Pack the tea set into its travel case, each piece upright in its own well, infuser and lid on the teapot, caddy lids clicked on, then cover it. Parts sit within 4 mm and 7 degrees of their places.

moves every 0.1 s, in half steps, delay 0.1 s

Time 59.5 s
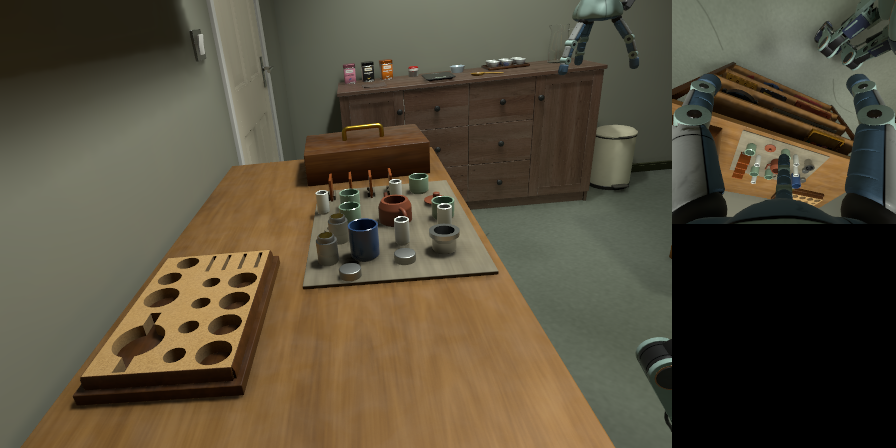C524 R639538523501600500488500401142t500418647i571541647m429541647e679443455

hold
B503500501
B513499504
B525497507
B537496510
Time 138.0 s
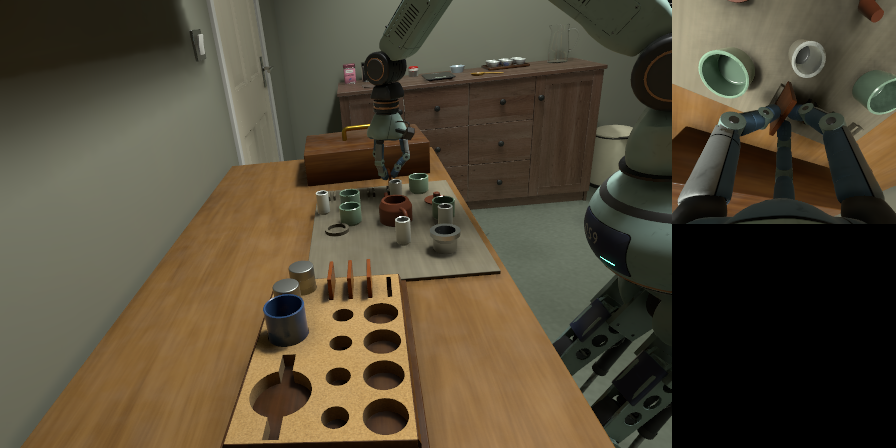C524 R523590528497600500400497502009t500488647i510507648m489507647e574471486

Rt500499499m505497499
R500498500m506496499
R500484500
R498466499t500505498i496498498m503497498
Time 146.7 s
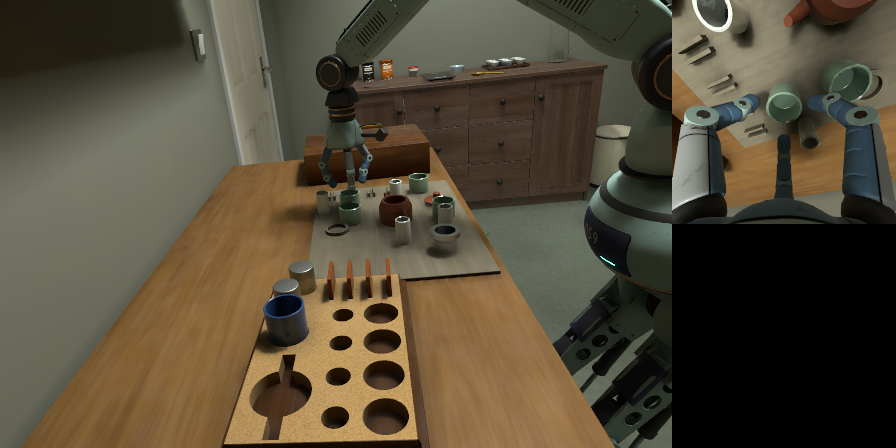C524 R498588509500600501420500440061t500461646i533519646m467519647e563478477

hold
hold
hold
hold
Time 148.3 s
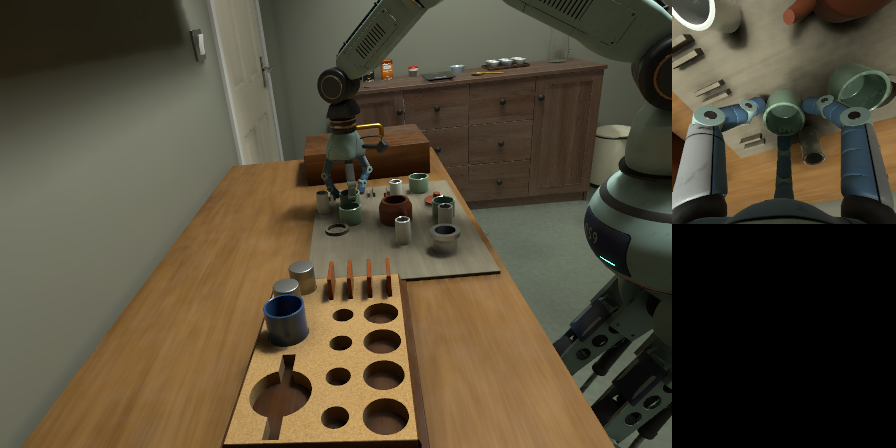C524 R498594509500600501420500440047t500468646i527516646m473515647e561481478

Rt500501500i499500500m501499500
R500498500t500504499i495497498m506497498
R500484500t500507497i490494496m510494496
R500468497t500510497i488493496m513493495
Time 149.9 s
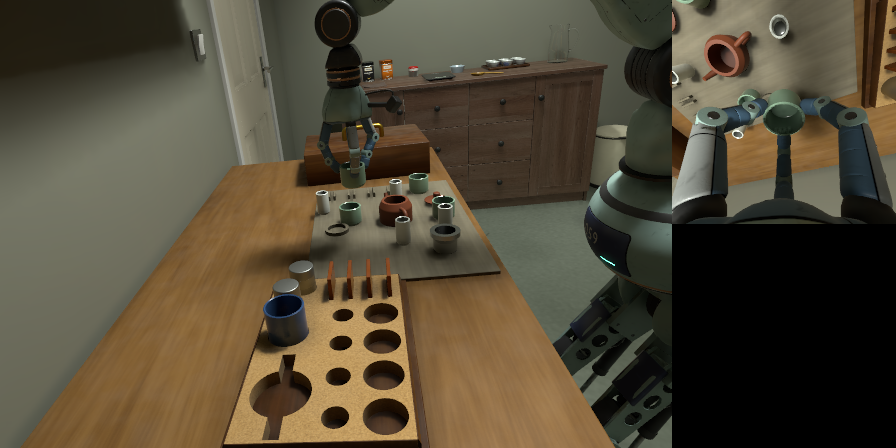C524 R501563459500600501421501439042t500471646i525514646m476514646e577459453

R509490393
R508494394499498502500
R508498394
R508504394498498499500
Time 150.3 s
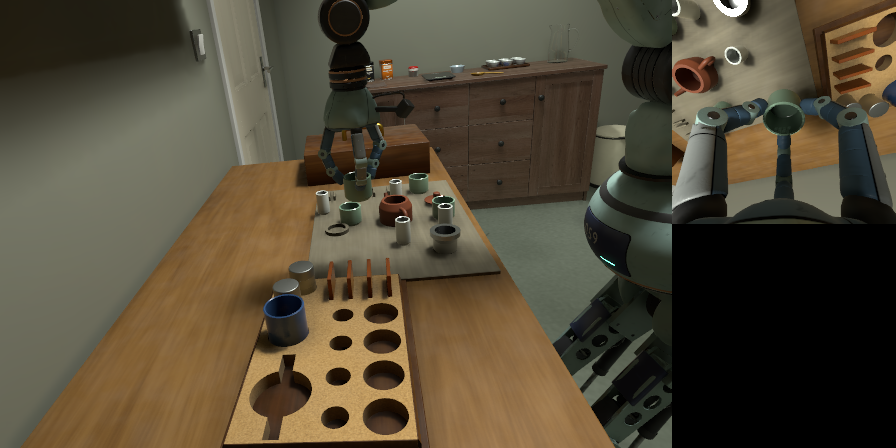C524 R503561435500600501422500438041t500471646i525514646m476514646e578457444

R508510394
R506516396
R509524396
R508532400499498502500
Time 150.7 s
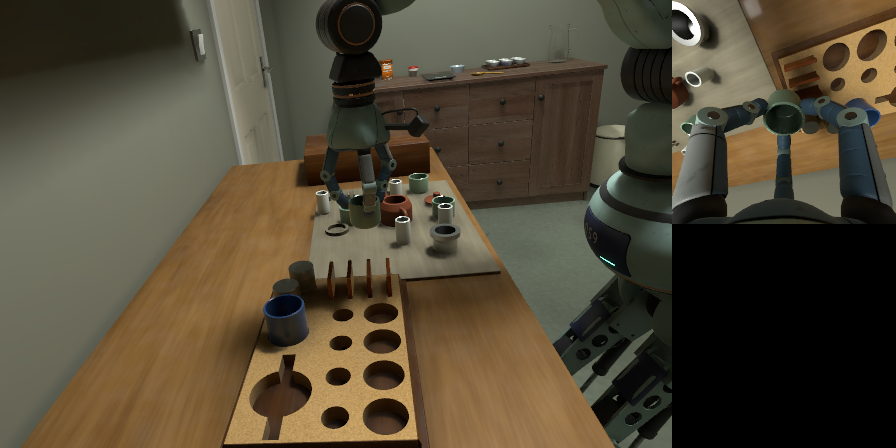C524 R505565412500600501422501437041t500471646i525514646m476514646e576460435

R506544406
R507554417498498499500
R506562434
R505564457
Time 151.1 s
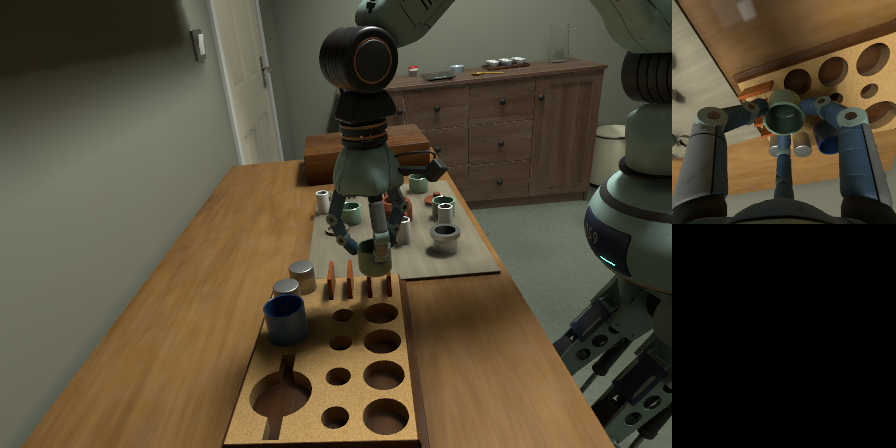C524 R506576394501600501423501436041t500471646i525514646m476514646e571468426

R502552478
R501536493
R500520500
hold
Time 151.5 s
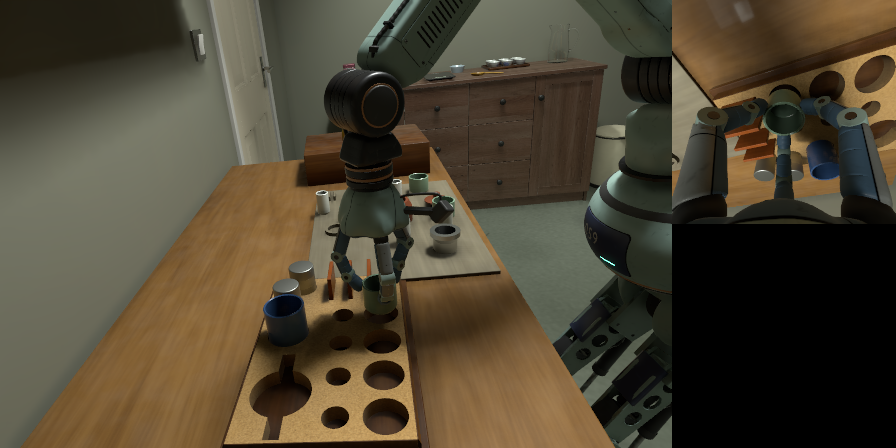C524 R506585391501600501423501436041t500471646i525514646m476514646e568472423

hold
R500498500
hold
R498502499
R500506497499500502500
R500512497
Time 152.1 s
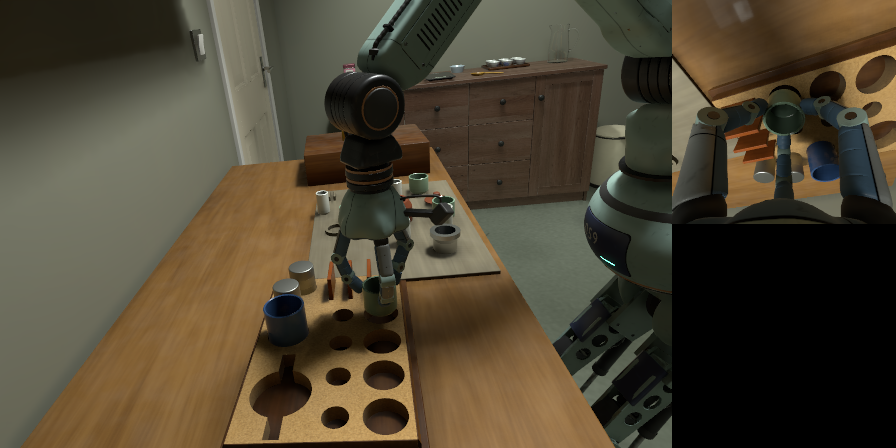C524 R506585391500600500423501436041t500471646i525514646m476514646e568472423

R500518500
R502522501
R500522500
R500518500
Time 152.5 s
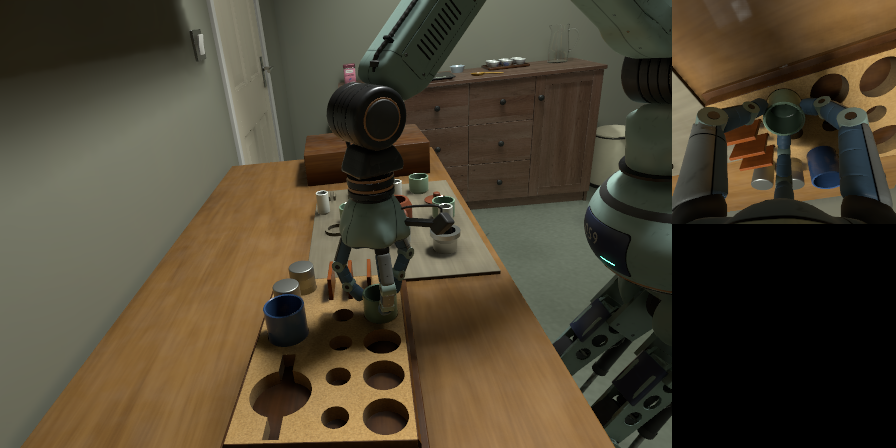C524 R506589391500600500423500436041t500471646i525514646m476514646e566474422

R500512500
R500508500
R500502500
hold
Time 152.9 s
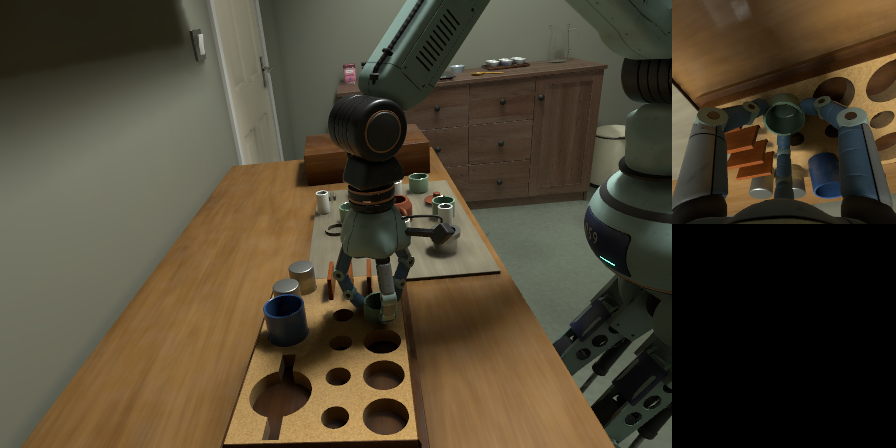C524 R506592391500600500423500436041t500471646i525514646m476514646e566475422

hold
Rt500506498i491495497m508495497
Rt500502499i497498499m503498499
Rt500499500i501501500m499501500
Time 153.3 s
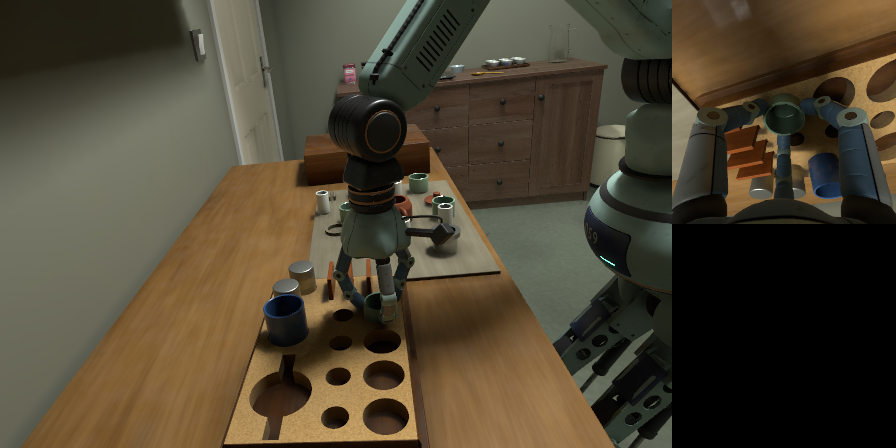C524 R506592391500600500423500436042t500471646i525514646m476514646e566475422

Rt500497500i503502500m497502500
Rt500496500i503502500m497502500
hold
Ri502501500m497502500
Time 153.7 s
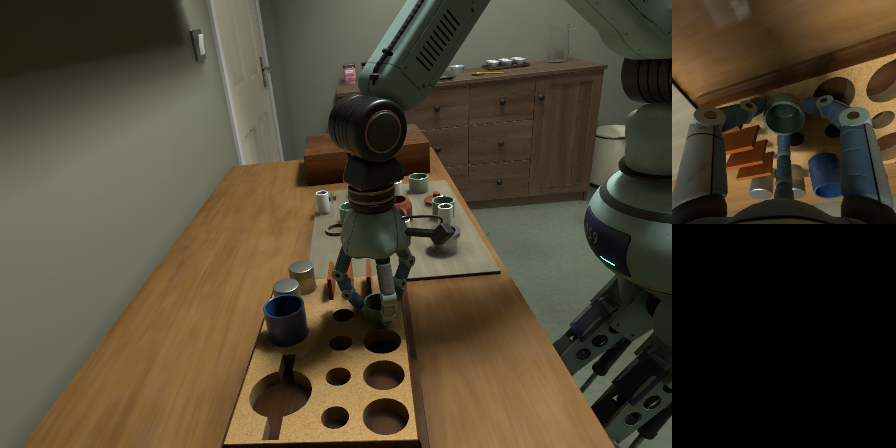C524 R506592391500600500423500436049t500467646i528516646m473516646e566475422

hold
R500498500t500497500i503502500m496502500
R500484500
R500464503
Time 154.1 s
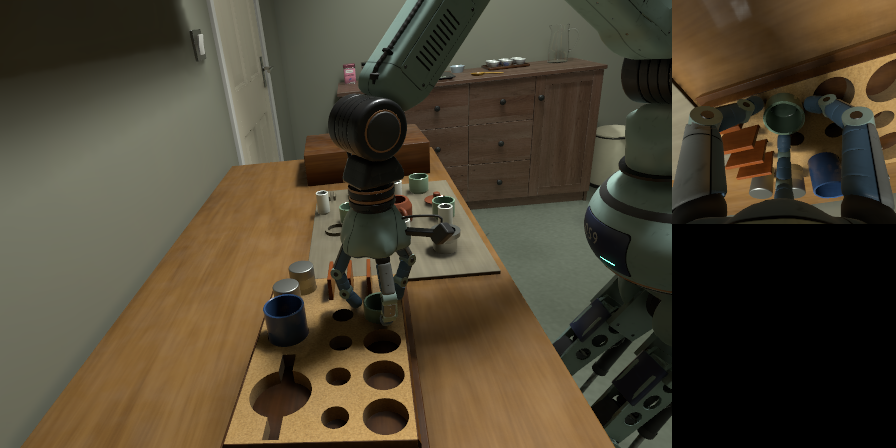C524 R506590391500600500423500436056t500464646i531518646m469518646e566474422

R499444517
R496432536
R493438565500498500500
R491454589t500498500i502501500m498501500
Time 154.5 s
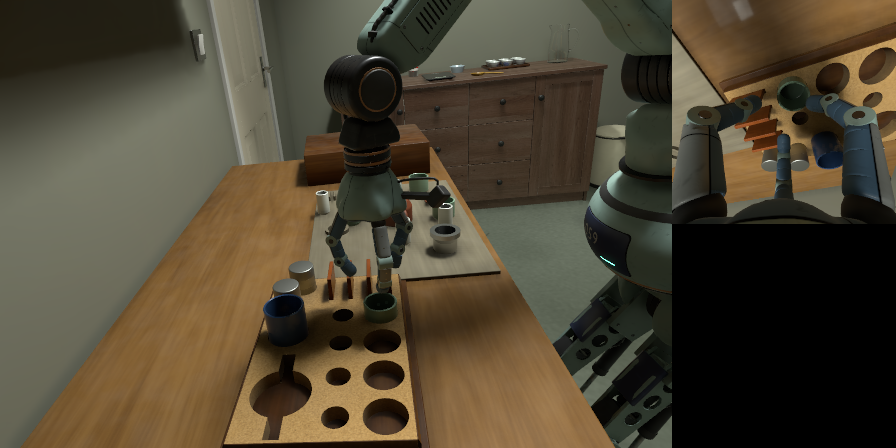C524 R506577399499600500423499436058t500463646i532518646m468518646e571467428

R489474600501498498500
R489486606501496498500
R489496606
R490500609502498501500
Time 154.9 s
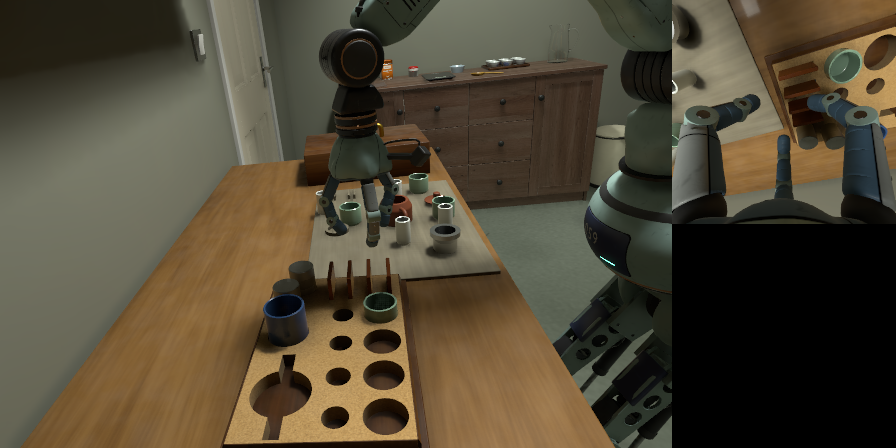C524 R503573422500600500425500434062t500461646i534519646m466519646e573463438

R491506607502498501500
R491510607502496501500
R489514606
R489516606501498498500
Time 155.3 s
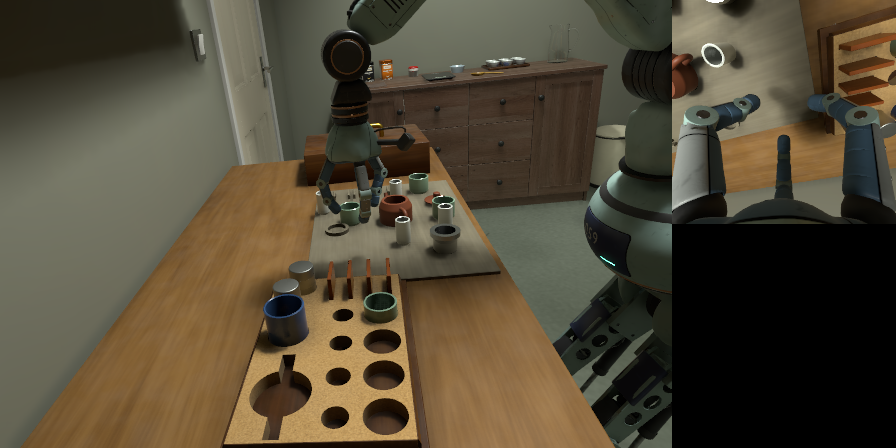C524 R501575445500600500426499433062t500461646i534519646m466519646e572463448

R491518604501498498500
R491520604502496501500
R491526607
R491528602502498501500
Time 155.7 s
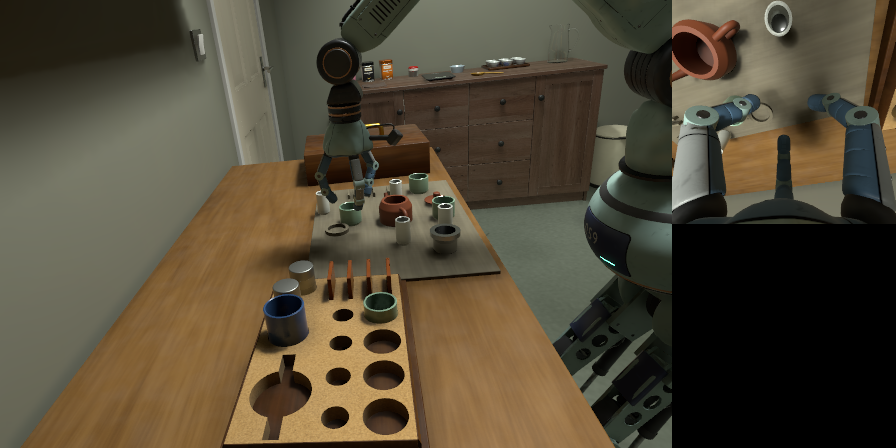C524 R500580468500600499428500431062t500461646i534519646m466519646e568467458

R491528594
R493528580503498500500
R497526557
R497522534
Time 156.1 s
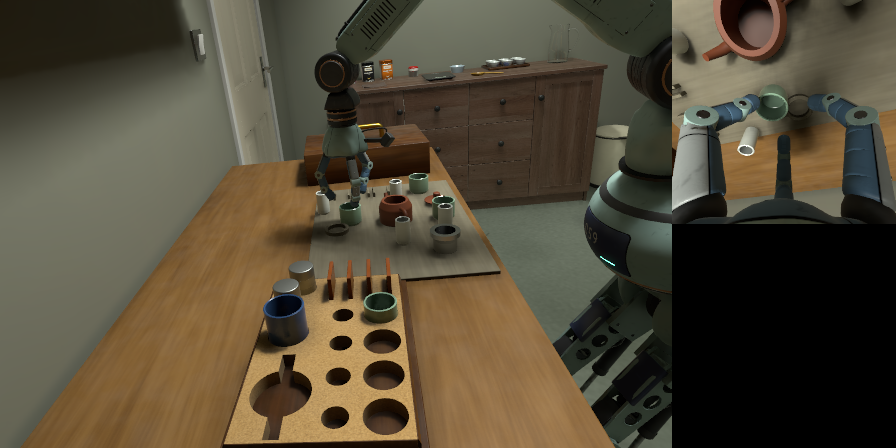C524 R498586486500600500429500430062t500461646i534519646m466519646e565472466

R498512514500500500500
R499504504
R500500500
hold
R500502497
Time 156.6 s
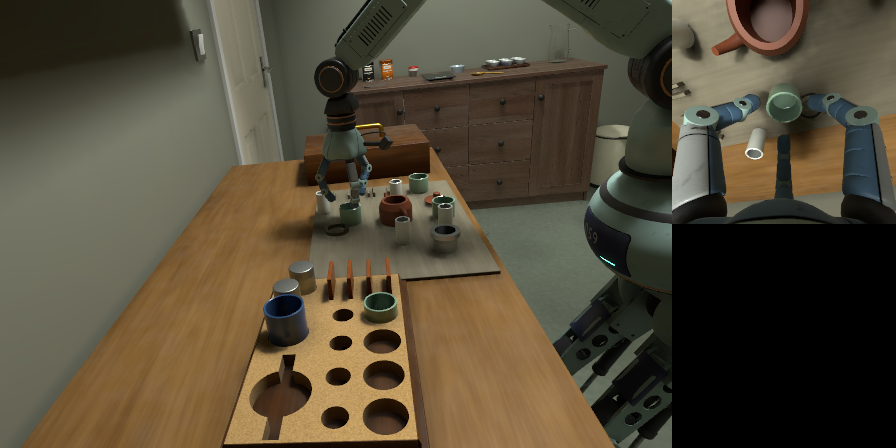C524 R498588488500600500429500430062t500461646i534519646m466519646e564474467

R498510499
R500518500
R500522500
R500522500t500505500i495497500m505497500
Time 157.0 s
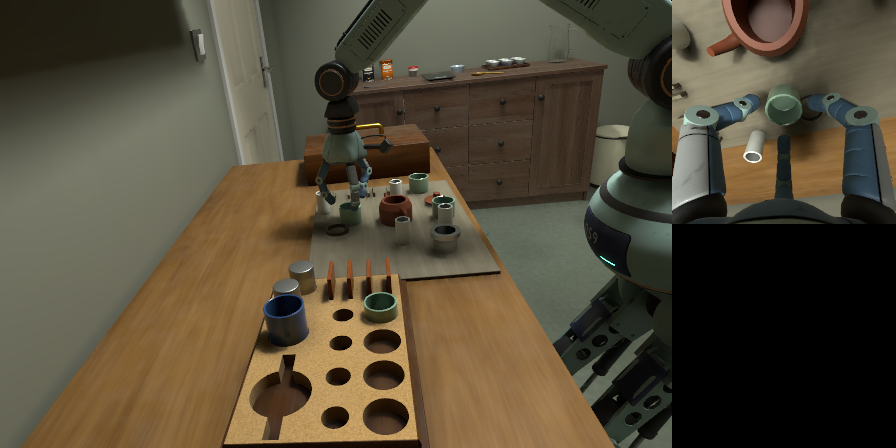C524 R498590488500600500429500430062t500461646i534519646m466519646e562475467

R500518500t500511500i490494500m510494500
R501512498t500501500i498499500m502499500
R501506498t500504499i494497498m506497498
R500502500t500500501i499500500m501500500
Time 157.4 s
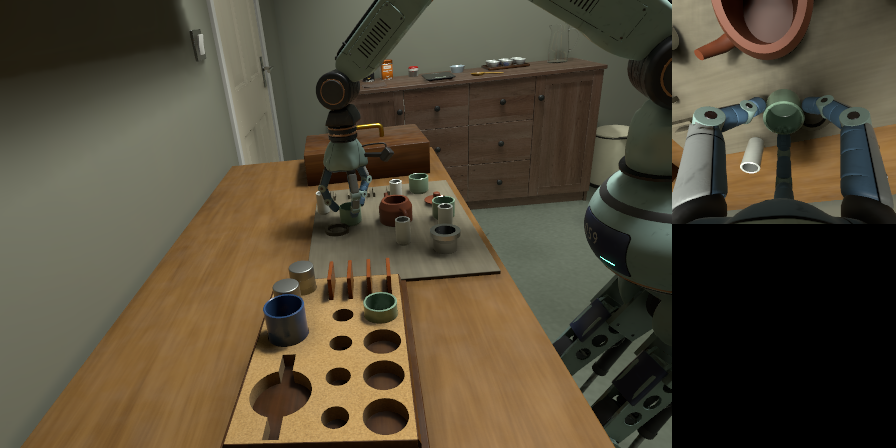C524 R498594487500600500429500430049t500467646i528516646m472516646e561477468

Rt500506500i494497499m506497499
Rt500508498i491494497m509494497
R500498500t500510497i488493496m512493496
R500484500
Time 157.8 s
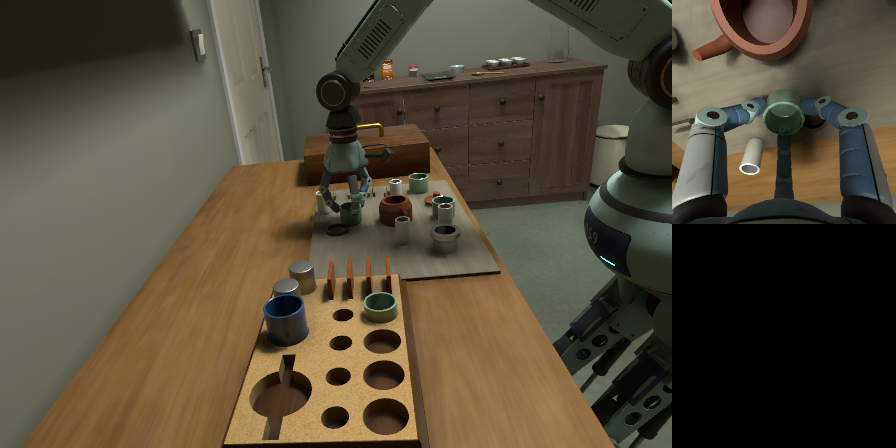C524 R498594488500600500429500430043t500470646i525515646m475515646e561477468

R500468494t500508497
R502458473
R504454446
R505454423
